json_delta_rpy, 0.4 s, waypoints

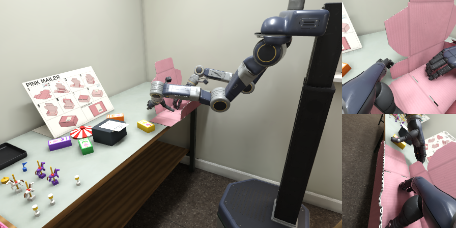R 556 -32 794, 3 2 -100, 48 88 4, 96, tips 16 -13 123, 21 103 125, 5 102 124, -13 105 122, -28 103 103. L 600 146 832, -21 -54 -82, -96 28 7, 96, tips 15 36 106, 21 -130 107, 4 -131 108, -13 -130 104, -30 -124 85. Base. Camera -23 1152 1324, 45 -79 -41, -87 -49 -2

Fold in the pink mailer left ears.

{"right": {"position": {"x": -3.0, "y": -2.5, "z": -18.5}, "rotation": {"roll": -1.1, "pitch": 1.6, "yaw": -0.1}, "thumb": {"thumb_x": -1.0, "thumb_y": 6.0, "thumb_z": 2.0}, "index": {"index_x": 0.0, "index_y": 1.3, "index_z": -0.1}, "middle": {"middle_x": -3.1, "middle_y": 6.1, "middle_z": 2.2}, "ring": {"ring_x": 0.1, "ring_y": 0.1, "ring_z": 0.0}, "little": {"little_x": 0.0, "little_y": 0.1, "little_z": 0.0}}, "left": {"position": {"x": -41.5, "y": -2.6, "z": -0.5}, "rotation": {"roll": 0.1, "pitch": 0.5, "yaw": -0.6}, "index": {"index_x": -0.1, "index_y": -0.7, "index_z": -0.4}, "middle": {"middle_x": 0.0, "middle_y": 0.0, "middle_z": -0.1}, "ring": {"ring_x": 0.0, "ring_y": 0.0, "ring_z": -0.1}, "little": {"little_x": -0.4, "little_y": -1.7, "little_z": -1.4}}, "base": {"forward": -0.1, "left": 0.0, "turn_left": 0.0}}
